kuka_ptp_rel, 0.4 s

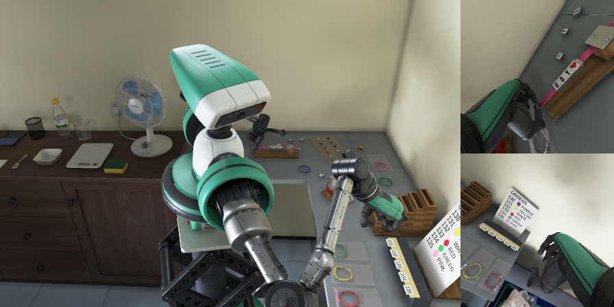R joints 23 72 12 137 66 -103 52, 389 -320 317, 1 1 -100, 97 -26 0, 17, tips 17 24 106, 17 69 108, 6 43 74, -10 40 66, -21 39 60. L joints 81 100 -107 112 41 -77 93, 287 586 40, -28 9 -95, -33 -94 1, 5, tips 18 -32 107, 18 -60 108, 7 -44 64, -10 -42 58, -22 -41 52. Torso joints 279. Base. Camera -112 -980 1022, 15 83 -53, 98 -19 -3

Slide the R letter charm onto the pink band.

L: PTP_REL {A1 0.24, A2 -3.23, A3 0.88, A4 -1.97, A5 1.16, A6 -1.35, A7 0.21}
L: GRIP(0.0)
